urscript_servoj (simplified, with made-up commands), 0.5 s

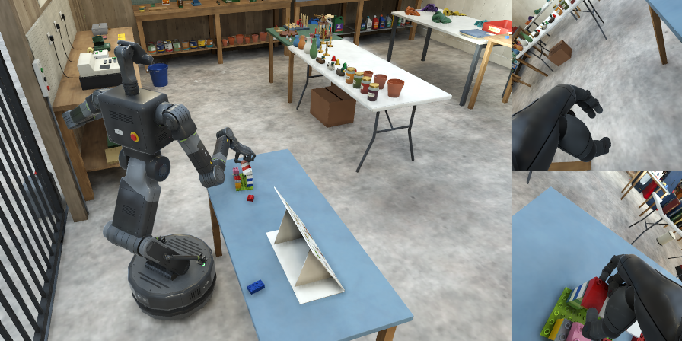R joints 4 24 -16 109 -9 -93 68, 403 -314 97, -1 1 -100, 63 -78 -1, 29, tips 16 17 108, 17 76 108, 6 45 63, -10 43 56, -22 42 51. L joints -14 60 1 119 58 -55 -1, 362 339 172, 0 0 -100, -91 42 0, 41, tips 15 -19 124, 24 -74 125, 6 -75 125, -10 -40 66, -21 -39 60. Torso joints 389. Base. Camera -1116 -1297 1260, 71 43 -56, 50 -87 -3
right: servoj([0.0721, 0.4206, -0.2789, 1.9109, -0.1633, -1.6261, 1.1906])
right: rq_move(178)
right: set_thumb([0.016, 0.017, 0.108])
right: set_index([0.017, 0.076, 0.108])
right: set_middle([0.006, 0.045, 0.063])
right: set_ring([-0.010, 0.043, 0.056])
right: set_little([-0.022, 0.042, 0.051])
left: servoj([-0.2365, 1.0449, 0.0120, 2.0746, 1.0160, -0.9636, -0.0149])
left: rq_move(147)
left: set_thumb([0.015, -0.019, 0.124])
left: set_index([0.024, -0.074, 0.125])
left: set_middle([0.006, -0.075, 0.125])
left: set_ring([-0.010, -0.040, 0.066])
left: set_little([-0.021, -0.039, 0.060])
set_torso([0.389])
set_base([0.000, 0.000, 0.0000])

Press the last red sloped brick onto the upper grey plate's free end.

right: servoj([0.0984, 0.4276, -0.2786, 2.0417, -0.1277, -1.7806, 1.1594])
right: rq_move(134)
right: set_thumb([0.015, 0.005, 0.123])
right: set_index([0.016, 0.087, 0.124])
right: set_middle([0.006, 0.045, 0.072])
right: set_ring([-0.010, 0.039, 0.062])
right: set_little([-0.022, 0.041, 0.055])
left: rq_move(146)
left: set_index([0.024, -0.075, 0.125])
set_base([0.000, 0.000, 0.0005])
